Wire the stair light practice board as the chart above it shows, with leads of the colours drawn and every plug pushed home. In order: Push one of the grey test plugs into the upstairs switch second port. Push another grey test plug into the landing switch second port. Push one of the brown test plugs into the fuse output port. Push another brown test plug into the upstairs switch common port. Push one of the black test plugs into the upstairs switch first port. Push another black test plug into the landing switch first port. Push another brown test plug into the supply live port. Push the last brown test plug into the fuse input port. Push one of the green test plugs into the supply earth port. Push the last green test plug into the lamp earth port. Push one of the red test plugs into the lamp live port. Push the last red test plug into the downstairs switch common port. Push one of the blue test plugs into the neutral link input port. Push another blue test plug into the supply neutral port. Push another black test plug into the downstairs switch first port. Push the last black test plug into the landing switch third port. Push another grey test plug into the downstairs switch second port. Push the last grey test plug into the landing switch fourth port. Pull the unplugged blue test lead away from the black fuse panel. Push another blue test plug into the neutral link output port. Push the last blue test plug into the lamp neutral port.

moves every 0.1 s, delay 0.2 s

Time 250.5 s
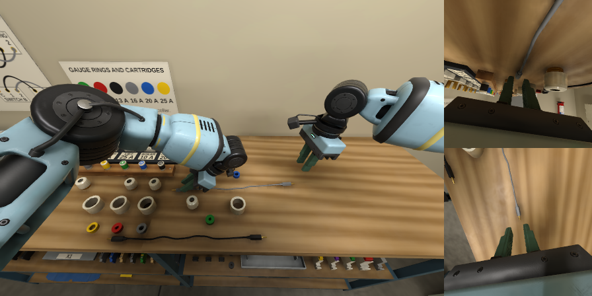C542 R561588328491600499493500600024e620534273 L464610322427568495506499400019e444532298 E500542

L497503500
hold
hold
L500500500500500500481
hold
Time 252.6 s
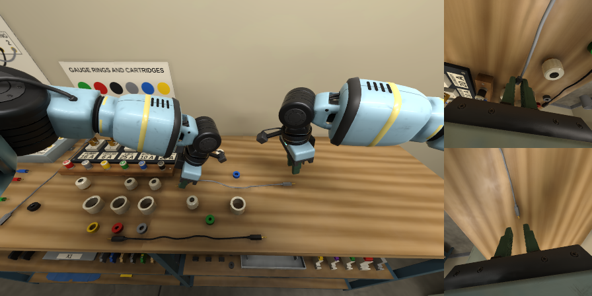C542 R554591328533594503493500600024e601529287 L466605323465594497507500400013e419524295 E500542

R488504500501500483500e460490515 L506494500501500482500e470500492
R488503499501500482500e458487512 L505494500501500484500
R489504499501500483500e456489511 L505494501501500487500
R491508500501500485500e459494508 L503498500500500491500
R492512500501500487500e466501506 L502498500500500494500
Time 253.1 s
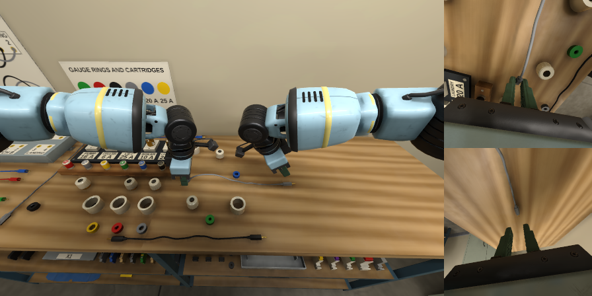C542 R548593327562579504493500600024e580524294 L469601323494600500506500400013e405524291 E500542

R494515500501500491500 L501499500500500497500
R496517499500499494500
R498515500
R499512500
R500506500 L500500500
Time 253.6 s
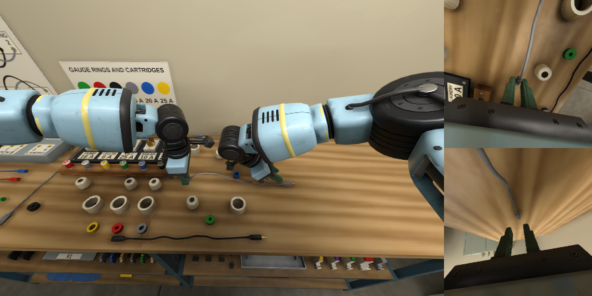C542 R545600327573568505493500600024e567528297 L469601323500600500506500400013e402525290 E500542

R500502500
hold
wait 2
R505503500500501500496
R511508501
R518513502500501500500
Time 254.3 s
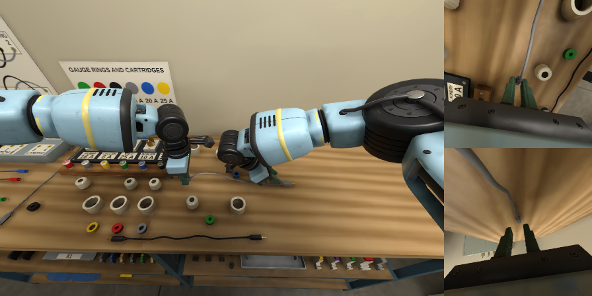C542 R545603327573568505493500600020e568529297 L469601323500600500506500400013e402525290 E500542

R522517502500501500500
R521516502
R517514501
R511510501
R507507500
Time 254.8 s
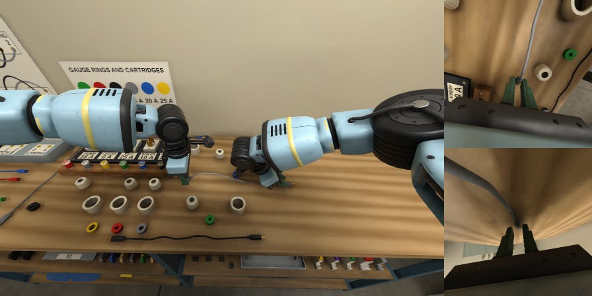C542 R555610328573568504495500600020e574533297 L469601323500600500506500400013e402525290 E500542

hold
R502502500500501500481
hold
hold
hold
